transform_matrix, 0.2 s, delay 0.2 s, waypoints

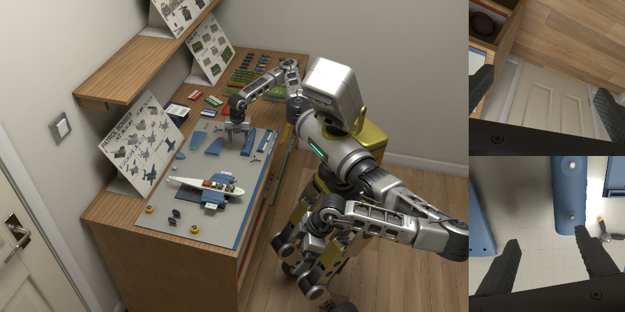R 204 -446 85, 0 0 -100, -85 53 0, 60. L 360 281 271, 29 -17 -94, 50 86 0, 110. Base. Camera 768 796 1228, -30 -68 -67, -90 43 -3
right matrix: -0.531 -0.847 0.002 0.204 -0.847 0.531 -0.002 -0.446 0.001 -0.003 -1.000 0.085; gripper: 0.060
left matrix: -0.813 0.504 0.291 0.360 0.474 0.864 -0.170 0.281 -0.337 0.000 -0.942 0.271; gripper: 0.110
base: 0.000 0.000 0.000

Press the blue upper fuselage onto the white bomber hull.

right matrix: -0.531 -0.847 0.002 0.204 -0.847 0.531 -0.002 -0.445 0.001 -0.003 -1.000 0.085
left matrix: -0.813 0.504 0.291 0.359 0.475 0.864 -0.169 0.282 -0.336 0.001 -0.942 0.272
base: 0.000 0.000 -0.135
